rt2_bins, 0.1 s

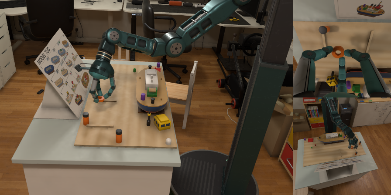R 538 351 114, 1 1 -100, -19 -98 -1, 27, tips 0 -37 154, 13 7 153, -12 7 152. Base. Camera 105 1292 716, 21 -84 -51, -96 -28 6

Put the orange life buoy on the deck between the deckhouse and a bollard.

0 124 117 139 128 129 119 233 128 128 128 128 128 128 128 128 128 128 128 128
